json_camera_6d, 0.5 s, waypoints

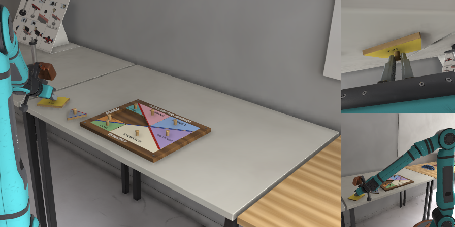R -474 -66 1872, 28 22 93, -93 -17 32, 13. Base. Camera 776, 1 -90 -43
{"arm": {"position": [-0.474, -0.066, 1.872], "rotation": [-0.229, 0.961, -0.157, -0.932, -0.171, 0.319], "gripper": 0.013}, "base": [0.000, 0.000, 0.000]}

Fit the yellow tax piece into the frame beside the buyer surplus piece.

{"arm": {"position": [-0.470, -0.084, 1.863], "rotation": [-0.233, 0.959, -0.161, -0.929, -0.171, 0.328], "gripper": 0.000}, "base": [0.000, 0.000, 0.000]}
